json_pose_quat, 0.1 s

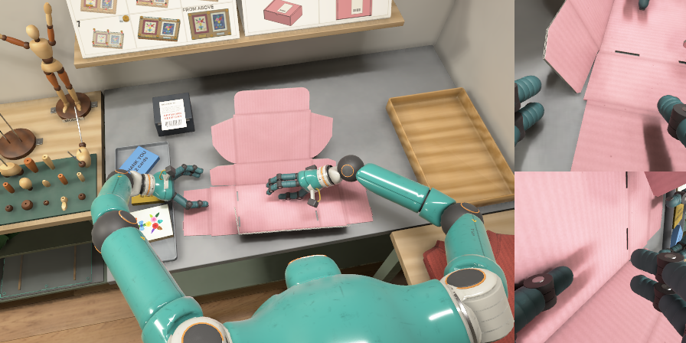R 492 -15 819, 16 80 -58, 10 57 82, 45, tips 0 -30 144, 12 32 147, -12 32 147. L 551 205 818, 4 -87 -48, -100 -5 1, 91, tips 0 55 146, 12 -53 147, -12 -53 147. Base. Camera -94 170 1944, 51 -11 -85, -20 -98 1
{"right": {"position": [0.492, -0.015, 0.819], "rotation": [0.049, 0.083, 0.884, 0.457], "gripper": 0.045, "thumb": [0.000, -0.030, 0.144], "index": [0.012, 0.032, 0.147], "middle": [-0.012, 0.032, 0.147]}, "left": {"position": [0.551, 0.205, 0.818], "rotation": [0.353, 0.624, -0.594, 0.365], "gripper": 0.091, "thumb": [0.000, 0.055, 0.146], "index": [0.012, -0.053, 0.147], "middle": [-0.012, -0.053, 0.147]}, "base": [0.000, 0.000, 0.000]}

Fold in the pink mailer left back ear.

{"right": {"position": [0.485, -0.018, 0.800], "rotation": [0.038, 0.086, 0.886, 0.454], "gripper": 0.081, "thumb": [0.000, -0.066, 0.144], "index": [0.012, 0.032, 0.146], "middle": [-0.012, 0.032, 0.146]}, "left": {"position": [0.551, 0.195, 0.819], "rotation": [0.356, 0.623, -0.592, 0.367], "gripper": 0.121, "thumb": [0.000, 0.073, 0.146], "index": [0.012, -0.069, 0.147], "middle": [-0.012, -0.068, 0.147]}}
